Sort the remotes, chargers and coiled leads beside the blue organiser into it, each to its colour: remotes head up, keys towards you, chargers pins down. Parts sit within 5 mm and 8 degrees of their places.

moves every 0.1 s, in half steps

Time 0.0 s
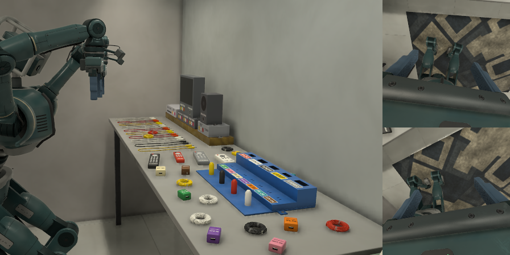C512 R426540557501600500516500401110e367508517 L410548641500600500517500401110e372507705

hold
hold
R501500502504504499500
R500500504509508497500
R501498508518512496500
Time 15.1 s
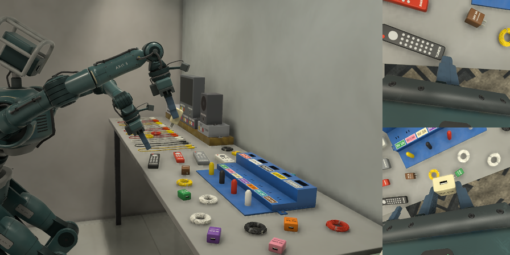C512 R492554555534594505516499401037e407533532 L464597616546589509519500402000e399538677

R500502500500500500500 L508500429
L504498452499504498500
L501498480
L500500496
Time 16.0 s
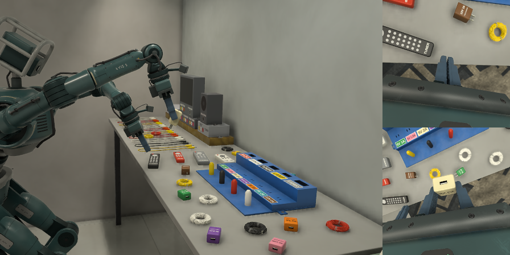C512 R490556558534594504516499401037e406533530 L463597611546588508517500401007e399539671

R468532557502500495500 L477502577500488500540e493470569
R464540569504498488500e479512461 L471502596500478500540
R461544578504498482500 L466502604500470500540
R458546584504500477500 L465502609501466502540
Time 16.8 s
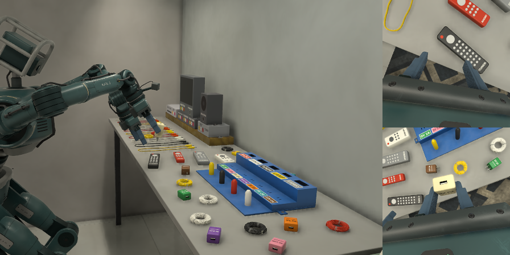C512 R474573589557582509516500401037e402539521 L450598653540588524553499415075e392529702

R458546582502500478500e517500522 L466502611501468502500
R461544578503500480500e522500530 L466504611501466502500
R464540571503500484500 L466502611501466502500
R470534556503500490500 L466500611500466500500
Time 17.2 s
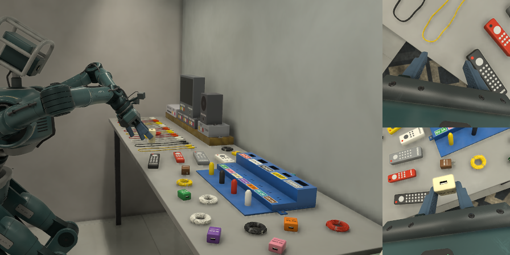C512 R466582605568572511517499401037e407539527 L443599676533588533571500430075e384528717

R477526541 L464502611500466500500e453498562
R487512522500500500500 L465502609502466499500
L465502609501466502500
L466502611501466502500
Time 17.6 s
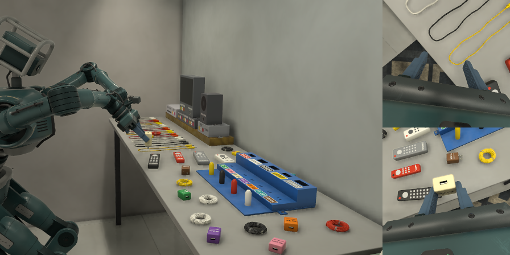C512 R462586611570571512517500401037e409539531 L435599699524588540586500449075e374529730

R502500499 L465502609500466500500
L465502609502468499500e447534558
L467502608500468500500
L466502611501466502500
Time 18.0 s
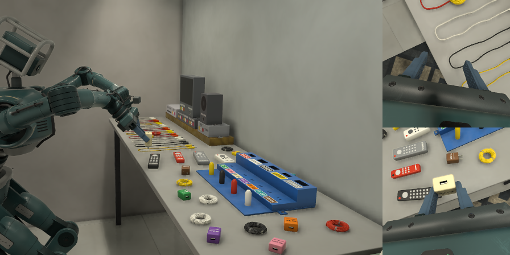C512 R463586611569571512517500401037e409539531 L428600722514588545596500471075e362535742

L468500610500466500500e448540543
L465502609502466499500
L466504611502466499500
L467500608503468501500
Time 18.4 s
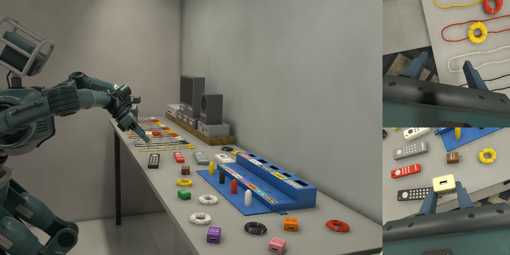C512 R463586611569571512517500401037e409539531 L421600745503588547600499495075e352542750

L466500611501466502500
L465502609500466500500
L467502608500468500500
L467502606502468499500
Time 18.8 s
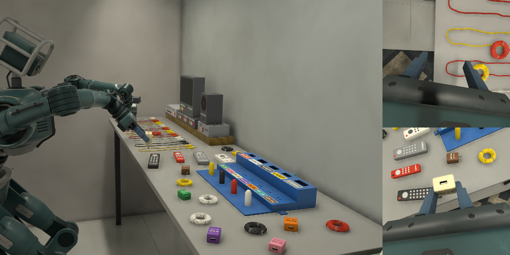C512 R463586611569571512517500401037e409539531 L413601768491589546598500519075e344547753

L467502606502468499500
L465502609500466500500
L468502610500466500500
L469502607502468499500
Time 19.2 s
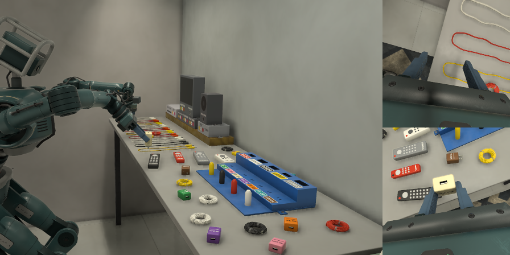C512 R463586611569571512517500401037e409539531 L406601790480589542590500543075e343550754

L469502605502470499500
L472500602502472499500
L474500593502476499500
L483500575502484499500
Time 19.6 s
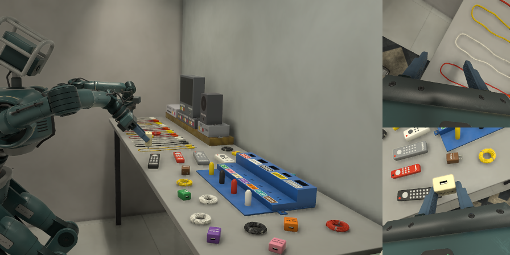C512 R463586611569571511517500401037e409539531 L399601812472588537579500561075e350551753

L489500557
L495500534
hold
L502500499500500500500
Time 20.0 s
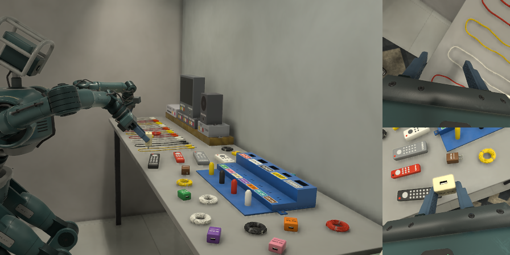C512 R463586611569571511517500401037e409539531 L397601819471588537578500563075e356552751

hold
hold
hold
B503498501
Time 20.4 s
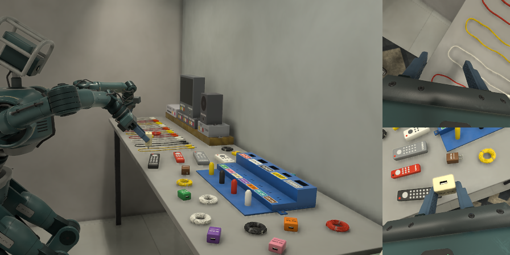C512 R463586611569571511517500401037e409539531 L397601819470588536577500563075e356552751

B507494502
B512489504
B517484505
L500500500 B523480507
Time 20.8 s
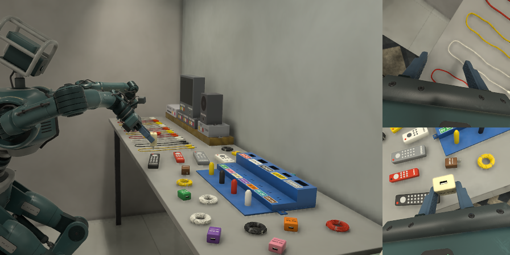C512 R469586609569571512518500402037e415539528 L401601816470588536577500564075e360552748

B527477508
B531473509
B535470510
B538467511
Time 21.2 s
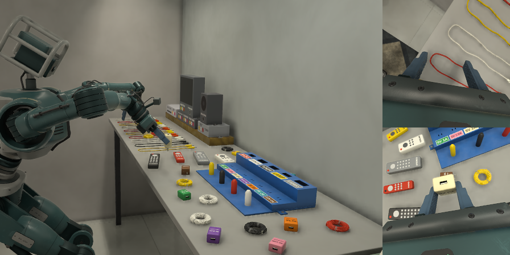C512 R485586604569571514520500402037e432539522 L411601809469588535575500566075e371552740

B541465513
B543463513
B544462513
B545461513
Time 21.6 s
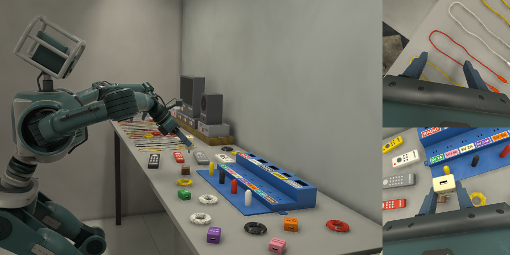C512 R506586597568571517524500403037e456539514 L424602800468588534572500569075e386552730

B545462514
B544463513
B542463513
B541464513
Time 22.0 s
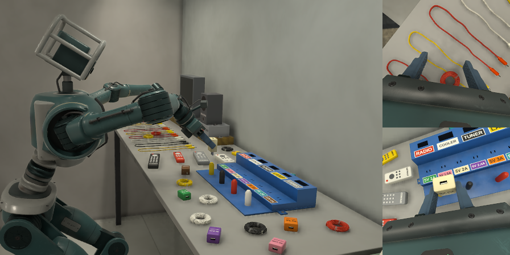C512 R527586592568571519528500404037e481539507 L438602791466588533570500572075e403552719

B539466512
B537469511
B533472510
B529475509
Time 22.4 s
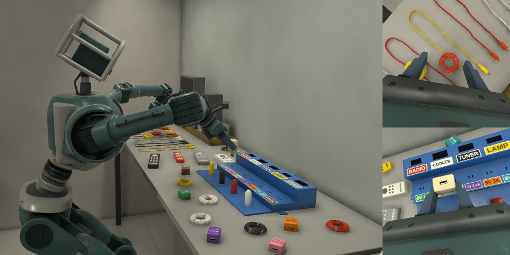C512 R545586588567571522531500405037e502539502 L449602785465588532567500574075e417552711

B524478507
B519483506
B515487504
B510492503
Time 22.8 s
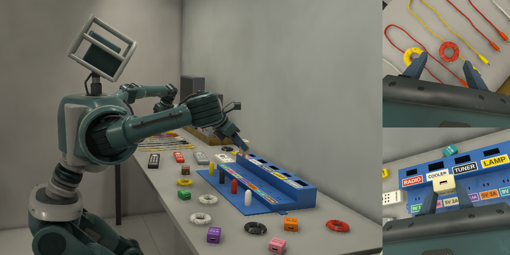C512 R554586586567571523532500405037e514539499 L455602781465588531566500575075e426552707

B505496501
hold
hold
hold
hold
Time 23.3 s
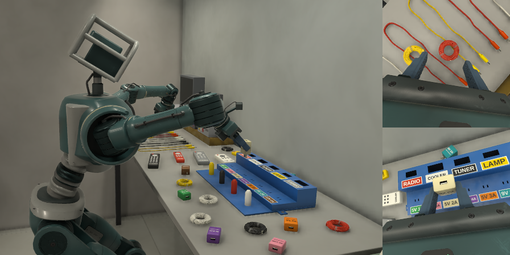C512 R555586586567571523533500405037e515539498 L456602781465588531566500575075e427552706

R499516503 L497506503
R500534504 L493514505
R498552507 L491518505
R498562507 L493518505500498500500
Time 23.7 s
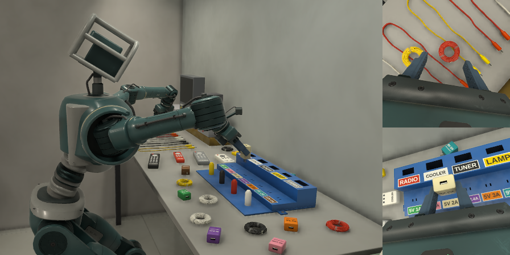C512 R555592587567571523533500405037e517542500 L455604782465588531566500575075e426553707

R498560507 L495512504
R500548504500498500500e507518508
R498528501
hold
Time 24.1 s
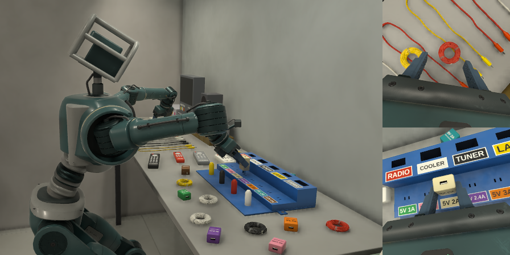C512 R555602588566571523534500406037e519546501 L454605782464588531565500576075e427554707

hold
hold
R504500500
R509500501499502498500
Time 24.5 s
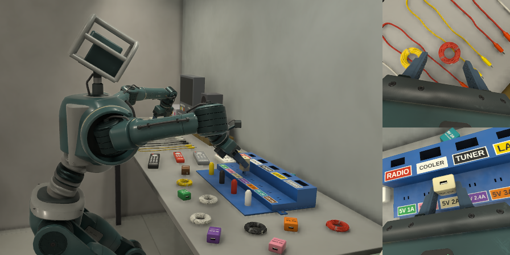C512 R555602588566571523533500406037e519546501 L454605782464588531565500576075e427554707

R506502500
R504506500501500497500
R502510499
R500512500
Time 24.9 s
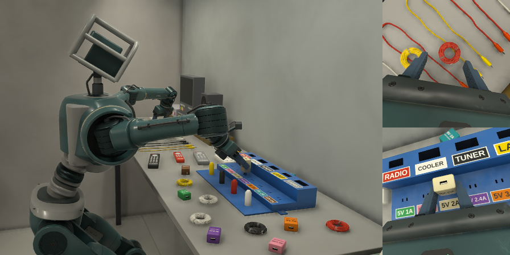C512 R556604588567570524533500406037e519547502 L454605782464588531565500576075e427554707

R498512501
R498512501
R499514498
R500512500
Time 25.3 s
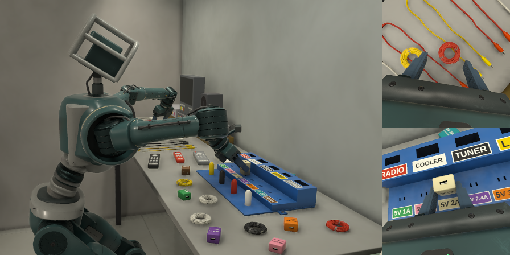C512 R556607588567570524533500406037e519549502 L454605782464588531565500576075e427554707

R500510500
hold
hold
R500500500500500500513 L494526519
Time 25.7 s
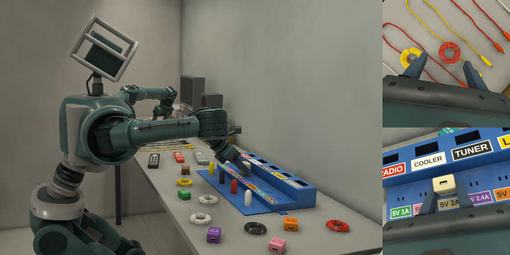C512 R556607588568570524533500406037e520550502 L454606782465588531565500576075e427554707

L490548536
L490550531
L494532513
L495520504
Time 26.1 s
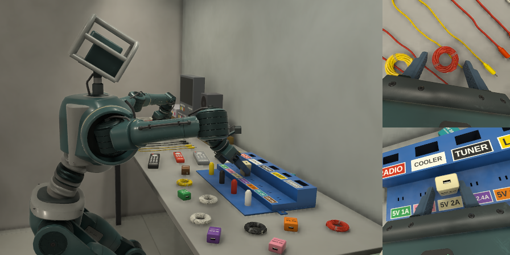C512 R556607588567570524533500406050e520550502 L452614787464588531565500576075e435561705

L497516503
L499510503
hold
hold
hold
